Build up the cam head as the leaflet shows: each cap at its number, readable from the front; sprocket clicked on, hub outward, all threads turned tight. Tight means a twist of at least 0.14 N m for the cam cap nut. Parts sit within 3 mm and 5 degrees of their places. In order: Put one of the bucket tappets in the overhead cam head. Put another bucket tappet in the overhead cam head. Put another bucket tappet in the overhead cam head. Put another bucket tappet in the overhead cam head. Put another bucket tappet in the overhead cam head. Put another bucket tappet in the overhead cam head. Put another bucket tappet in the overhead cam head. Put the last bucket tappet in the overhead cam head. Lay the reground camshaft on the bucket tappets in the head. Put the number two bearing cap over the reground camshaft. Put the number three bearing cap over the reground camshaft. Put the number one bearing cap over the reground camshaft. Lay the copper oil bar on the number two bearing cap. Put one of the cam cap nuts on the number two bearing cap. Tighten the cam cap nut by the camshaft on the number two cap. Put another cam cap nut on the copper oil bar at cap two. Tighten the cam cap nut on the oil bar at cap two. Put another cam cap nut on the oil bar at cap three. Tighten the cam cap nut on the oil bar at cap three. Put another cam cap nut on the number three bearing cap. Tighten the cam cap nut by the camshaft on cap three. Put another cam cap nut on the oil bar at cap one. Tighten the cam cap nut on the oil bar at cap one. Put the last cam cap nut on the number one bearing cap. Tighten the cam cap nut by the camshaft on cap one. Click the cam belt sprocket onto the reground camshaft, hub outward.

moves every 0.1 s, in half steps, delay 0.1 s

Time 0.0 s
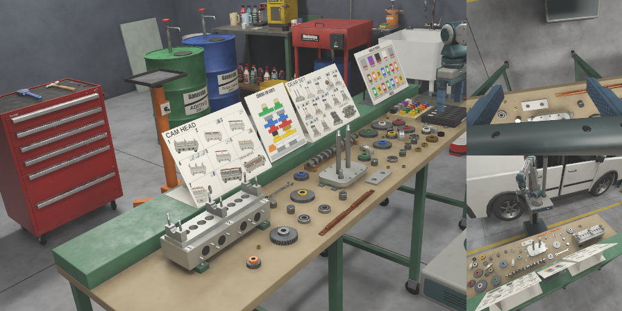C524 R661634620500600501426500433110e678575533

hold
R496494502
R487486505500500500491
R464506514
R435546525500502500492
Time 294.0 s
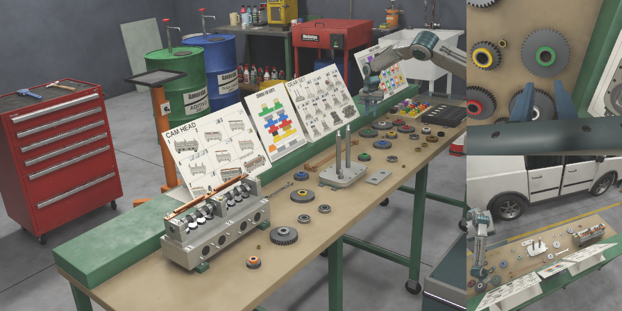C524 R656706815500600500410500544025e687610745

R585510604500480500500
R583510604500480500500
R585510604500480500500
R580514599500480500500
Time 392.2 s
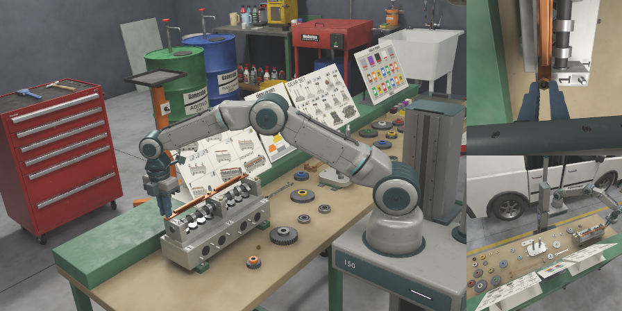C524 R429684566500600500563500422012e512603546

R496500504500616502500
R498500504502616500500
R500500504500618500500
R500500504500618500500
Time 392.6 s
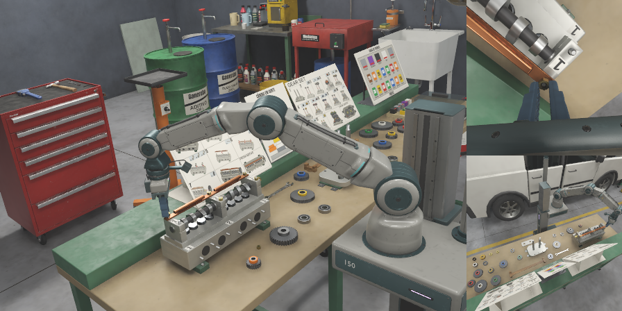C524 R429684567501600500484500401012e510604542

R502500504502616502500
R502500502502616500500
R504500502502616500500
R504500500500616500500e500498486
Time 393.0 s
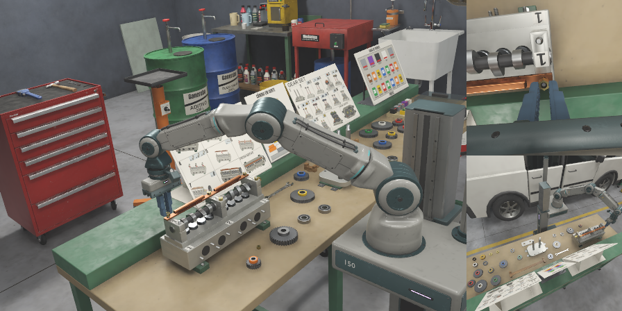C524 R430684568501600500416500446012e510604538

R504500498500616500500
R504500496500618500500
R504500496502618500500
R503500494502616500500
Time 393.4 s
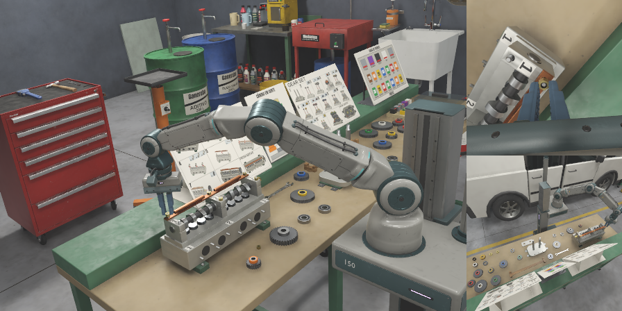C524 R431684569500600500404500527012e509604534

R503500492500612500500
R501500492500594502500
R499500492500568500510
R493500491500536500508
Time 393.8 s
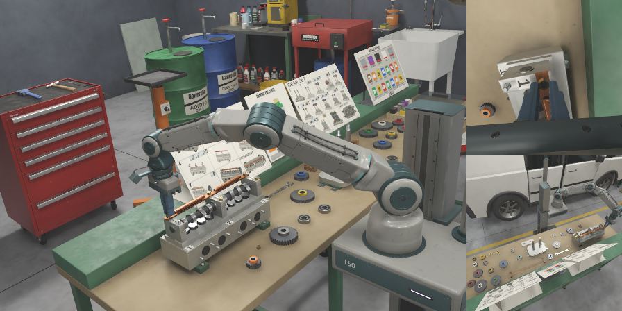C524 R432684568500600500447500585018e508605530

R492500495500510500500
R494500499500478500500
R498500502500450500500
R500500502500416500500
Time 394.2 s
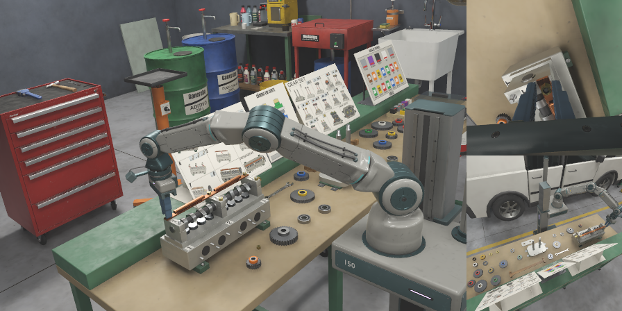C524 R430684567501600500446500584020e508606530

R502498502500392502500
R502498502500382500500
R502500500500380500500
R500502500498380500500
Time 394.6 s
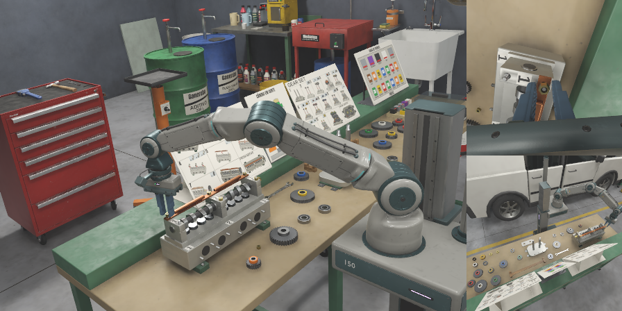C524 R431684567500600500403500523020e509604535

R500500500498378500500
R500500500500378500500
R500500498500378500500
R500500498500380500500
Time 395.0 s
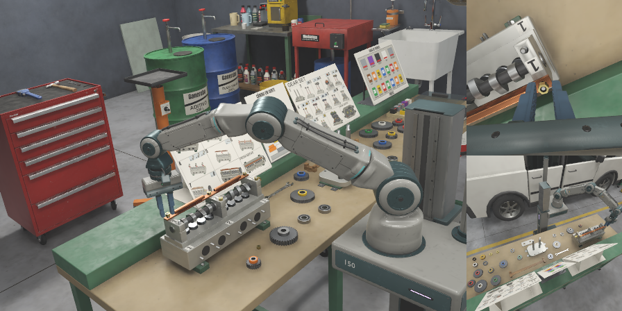C524 R430684567500600500420500440020e511602539

R500498502500380500500
R500500502500380500500
R502500500500378500500
R502500500500378498500
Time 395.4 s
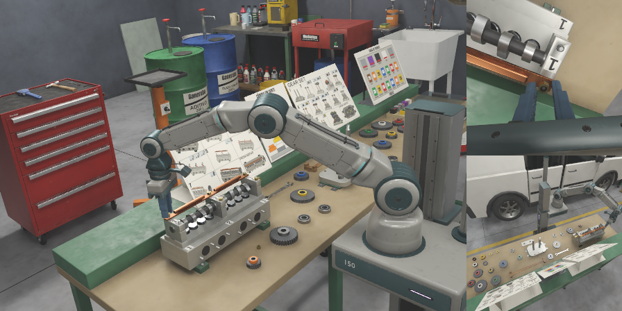C524 R430684567500600500494500400020e512602544

R500500500500380498500
R500500500498380500500
R500500500498380500500
R502498500500378500500
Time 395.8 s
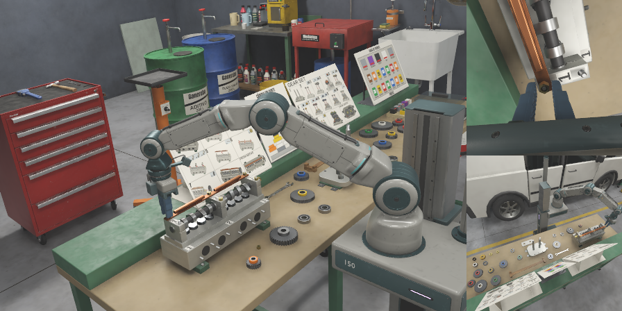C524 R430684567500600500573500431020e514602550

R500500500500378500500
R500500502498380500500
R500502502498380500500
R500502500500380500500
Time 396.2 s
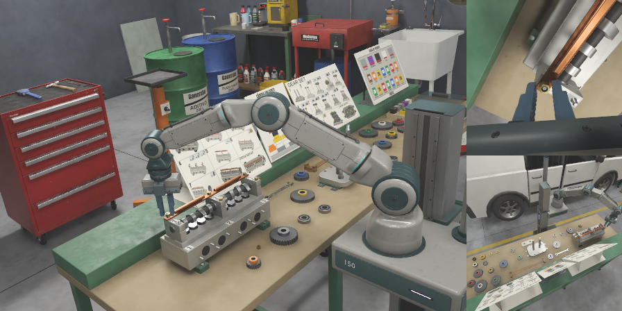C524 R430684567500600500599500511020e515603555

R502500500500382500500
R502500500500402500500
R500500500500430500500
R500500498500462500500
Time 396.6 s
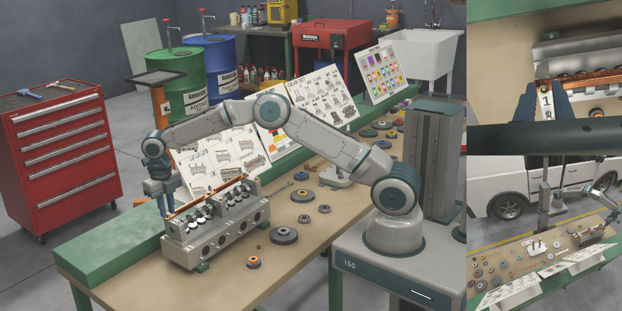C524 R431684567500600500564500577020e515604558

hold
hold
hold
R498500500500500500480
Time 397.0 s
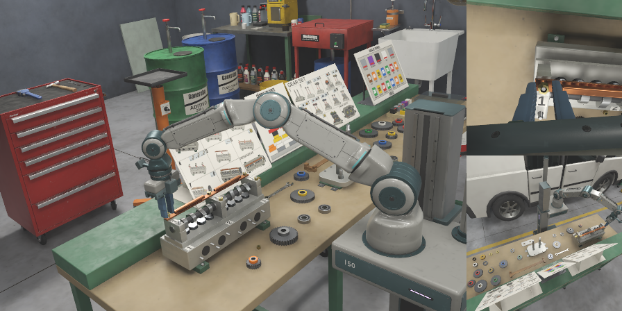C524 R431684567500600500555500583020e516604559

hold
hold
hold
R500500500500504500500
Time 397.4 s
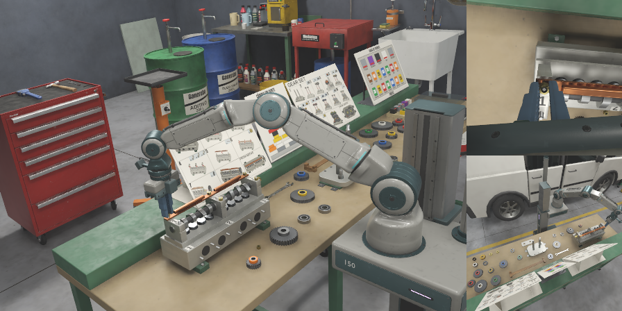C524 R430684567500600500555500583012e515604559

R500500500500524500500
R500498500500552500500
R500498500500584500500
R500498500500606500500
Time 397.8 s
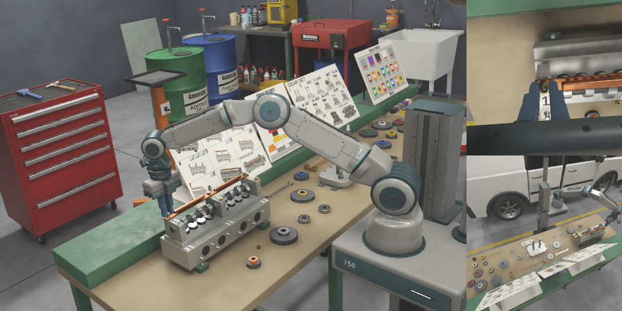C524 R430684567500600500580500559012e515604557

R500498500500618500500e496496483
R500498500502620500500
R500498500502620500500
R498498500502620500500
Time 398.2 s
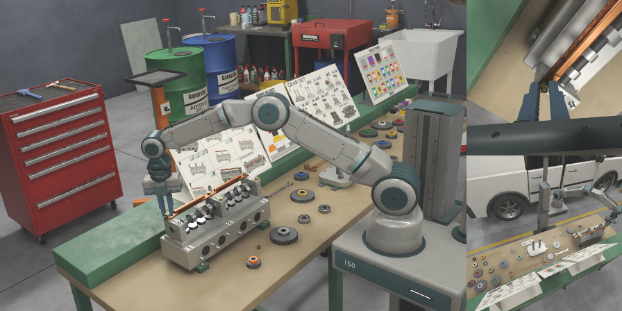C524 R431684567500600500598500478012e514603552

R498498500502622500500
R498498500502622500500
R498498498502620500500
R498498498502620500500
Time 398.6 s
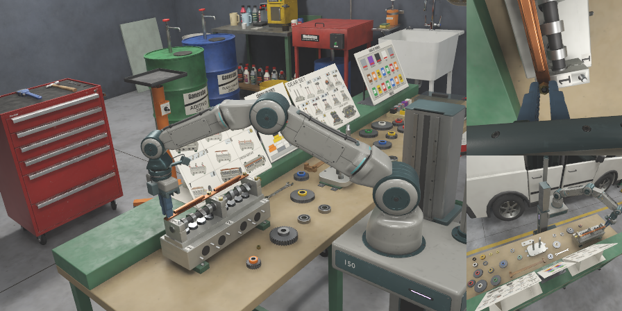C524 R431685567500600500546500411012e513602547

R498498498502620500500
R498498498500622500500
R498498498500622502500
R498498498502620500500
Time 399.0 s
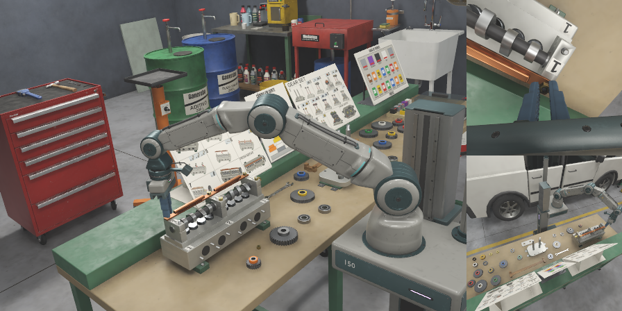C524 R431685567500600500461500408012e511602542

R498498498502620500500
R498498498502620500500
R498498498502622500500
R498498498500622500500
